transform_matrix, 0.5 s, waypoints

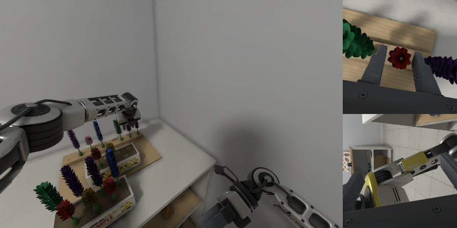R 270 -90 51, -30 85 -43, 50 -24 -83, 110. L 689 227 104, 40 27 -88, 57 -82 0, 37. Base. Camera 132 -3 456, 90 -2 -44, -3 -100 0
right matrix: 0.812 0.499 -0.303 0.270 0.466 -0.243 0.850 -0.090 0.350 -0.832 -0.430 0.051; gripper: 0.110
left matrix: 0.717 0.574 0.396 0.689 0.504 -0.819 0.274 0.227 0.481 0.002 -0.876 0.104; gripper: 0.037
base: 0.000 0.000 0.000

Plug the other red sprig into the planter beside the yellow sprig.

right matrix: 0.811 0.500 -0.304 0.270 0.468 -0.242 0.850 -0.090 0.352 -0.831 -0.430 0.051
left matrix: 0.717 0.573 0.396 0.690 0.501 -0.819 0.278 0.227 0.484 -0.001 -0.875 0.103; gripper: 0.000
